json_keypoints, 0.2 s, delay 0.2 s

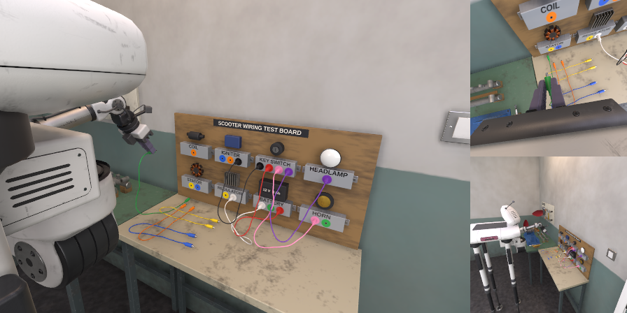R 705 332 309, 59 -3 -81, -6 -100 0, 11. Base. Camera 84 -361 563, 84 44 -30, 47 -88 3
{"arm": {"points": [634.6, 336.0, 405.3, 706.4, 347.7, 308.6, 704.6, 316.7, 308.5]}, "base": [0.0, 0.0, 0.000]}

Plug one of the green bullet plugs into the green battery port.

{"arm": {"points": [600.3, 329.6, 499.7, 692.6, 336.3, 422.7, 692.0, 316.3, 422.8]}, "base": [0.1, 0.0, 0.000]}
